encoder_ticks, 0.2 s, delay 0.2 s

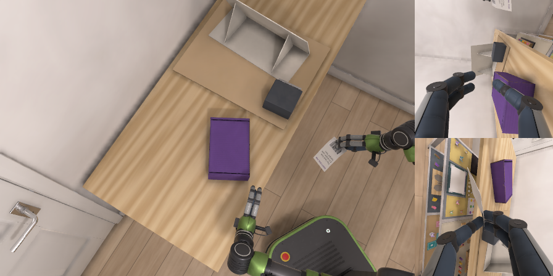R joints 2 -17 120 12 -93 -51, 440 -122 949, 53 63 -57, 37 44 82, 0, tips 0 -8 144, 12 6 146, -12 6 146. L joints 41 -16 99 50 -83 -93, 442 240 949, 71 -71 0, 0 0 -100, 30, tips 0 24 145, 12 -23 147, -12 -23 146. Torso joints 726. Base. Camera 323 486 2144, 29 -16 -94, -48 -88 0
2072,1853,3408,2184,991,1472,0,0,-8,144,12,6,146,-12,6,146,2517,1869,3176,2622,1103,994,30,0,24,145,12,-23,147,-12,-23,146,726,0,0,2048

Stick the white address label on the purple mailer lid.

1906,1918,3369,2086,1057,1750,0,0,-2,142,12,-1,143,-12,0,144,2426,1981,3165,2497,1035,1113,30,0,24,145,12,-23,146,-12,-23,146,726,0,0,2048
